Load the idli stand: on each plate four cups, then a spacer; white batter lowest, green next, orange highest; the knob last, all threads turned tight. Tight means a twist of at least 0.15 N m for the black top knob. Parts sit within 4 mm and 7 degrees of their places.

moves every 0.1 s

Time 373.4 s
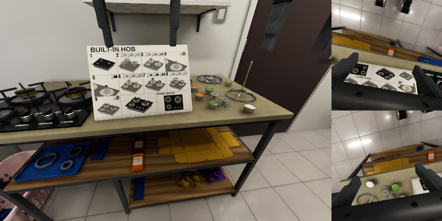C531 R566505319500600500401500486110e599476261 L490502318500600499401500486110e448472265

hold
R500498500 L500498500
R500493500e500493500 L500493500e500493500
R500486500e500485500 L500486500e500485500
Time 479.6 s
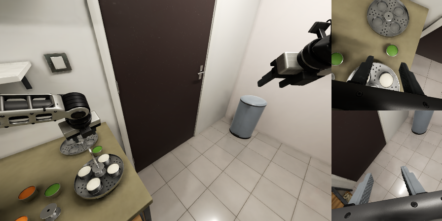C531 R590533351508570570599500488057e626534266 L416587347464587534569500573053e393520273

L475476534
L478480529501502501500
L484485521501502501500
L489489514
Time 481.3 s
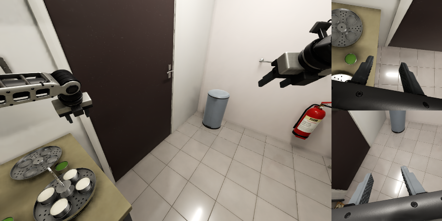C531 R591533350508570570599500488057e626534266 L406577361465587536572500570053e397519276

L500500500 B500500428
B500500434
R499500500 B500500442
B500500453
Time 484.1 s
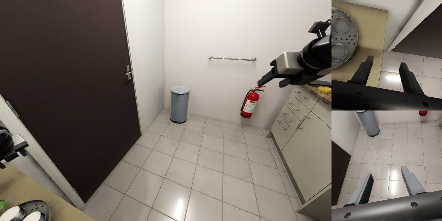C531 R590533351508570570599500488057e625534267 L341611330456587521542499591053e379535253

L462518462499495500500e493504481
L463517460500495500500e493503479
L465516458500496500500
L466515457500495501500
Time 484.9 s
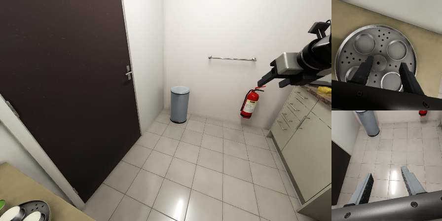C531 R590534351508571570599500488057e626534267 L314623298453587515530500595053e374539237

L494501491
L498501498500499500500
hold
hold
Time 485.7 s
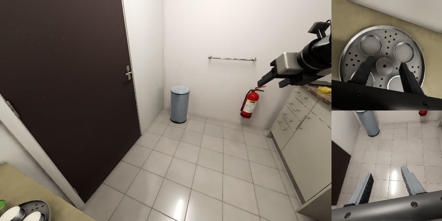C531 R590534351508570570599500488057e625534266 L312626295452587514529500596053e374540238

L500516499
L500509500
L500503500
hold
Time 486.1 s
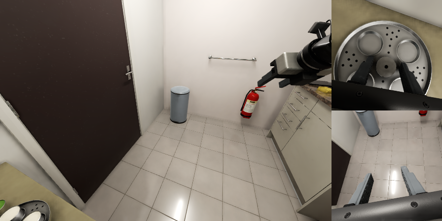C531 R590534351508570570599500488057e625534266 L312631295452587514528500596053e375542240

hold
L500500500500500500460
L500499500500500500460
L500499500500500500461
hold
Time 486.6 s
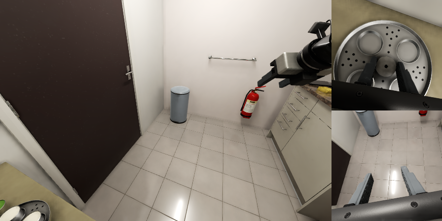C531 R590534351508571570599500488057e626534266 L312631295452587514529500596039e375542240

L500498500
L500492500
L501485500
L507480503
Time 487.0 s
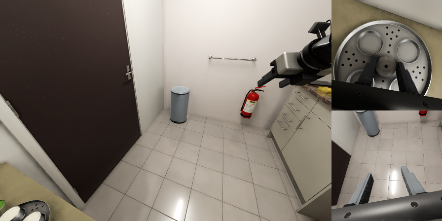C531 R590534351508571570599500488057e626534266 L313627295452587514529500596039e374541238

L515478507500501500500
L523476511500503500500
L530476513500503500500
L536475516500503500500
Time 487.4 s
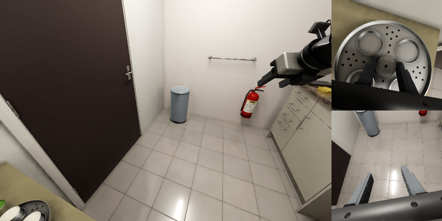C531 R590534351508570570599500488057e626534267 L324617300453587516532500595039e373537232

L539475518500504500500
L541476518500504500500
L541477517500503500500e499493500
L536480514500503500500e499494503
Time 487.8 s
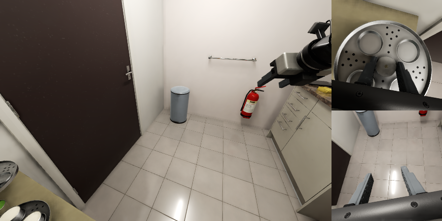C531 R590534351508571570599500488057e626535266 L341607307453586518537500593039e372534230

L531483511e499496503
L523488507500502499500e500498501
L516491505e500498500
L508496502500501500500e500499500
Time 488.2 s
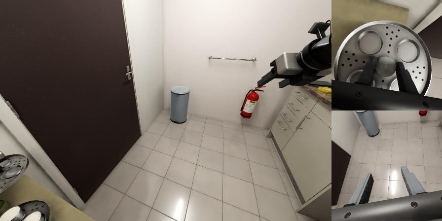C531 R590534351508570570599500488057e626534266 L350602310454587520539500592039e372533230

Le500500500
hold
hold
B500500504
B500500513
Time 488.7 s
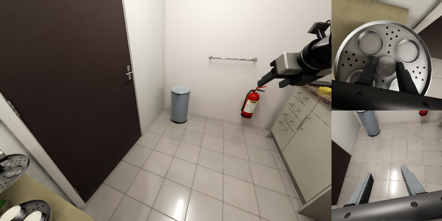C531 R590534351508571570599500488057e626534266 L350602310454587520539500592039e372533231

L500500500 B500500528
R499500500 L499500499 B500500542
R498500501 B500500554
L499500499 B500500563
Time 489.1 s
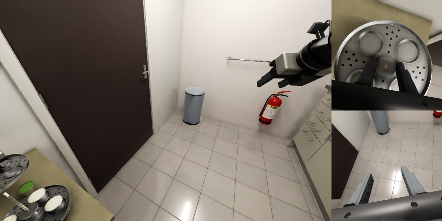C531 R590534351508571570599500488057e626534264 L349602310454587520539500592039e373533234

L500500499 B500500570
B500500574
L500499499 B500500574
B500500571
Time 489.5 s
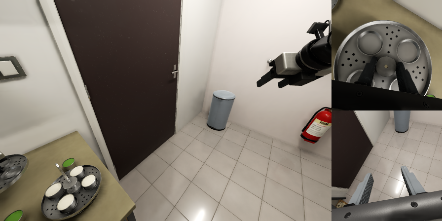C531 R590534351508571570599500488057e627535264 L349602310454587520539500592039e373533234

R500500500 B500500564
B500500555
B500500544
R501500499 L501499501 B500500531
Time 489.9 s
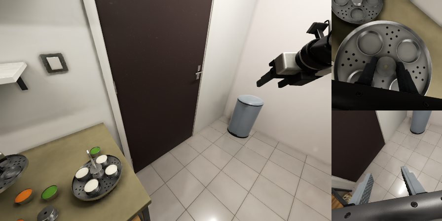C531 R590534351509571570599500488057e626535266 L349602310454587520539500592039e373533232

B500500516
R502500499 L501499502
hold
hold
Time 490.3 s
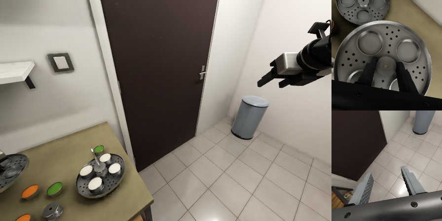C531 R590534351508571570599500488057e625534266 L350602310454587520539500592039e372533231

L500500500
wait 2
L502499500
L508496501500501500500
L517492503
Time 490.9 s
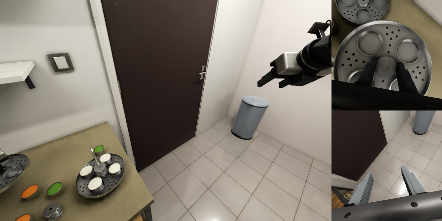C531 R590534351508571570599500488057e626534266 L351602310454587520540500592039e373533231

L529486506500502500500
L540482509500504500500
L547479509500505500500
L550478509500505500500
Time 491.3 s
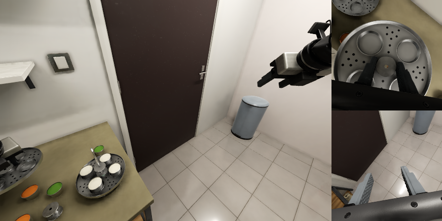C531 R590534351508571570599500488057e625534266 L366595314455587522544500590039e373532233

L551477510500505500500
L551477511500505500500e505488522
L552477511500505500500
L552478510500505500500
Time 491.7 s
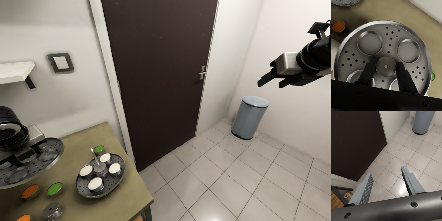C531 R590534351508571570599500488057e625534266 L388585318457586526551500586039e375527243

L553480511500505499500
L553484511500505499500
L555490511500506500500
L555497511500506500500e522492538
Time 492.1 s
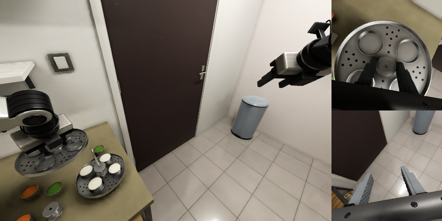C531 R590534351508571570599500488057e625534267 L411578323459587529557500582039e381524258

L550503511500506500500e524494536
L543505510500505500500e523497531
L532506507500504499500e518499522
L522504504
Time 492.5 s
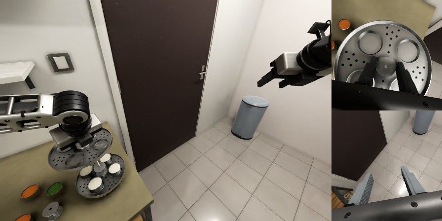C531 R590534351508571570599500488057e625534266 L430580327461587532563500577039e391522271

L511501502500501500500
hold
hold
hold
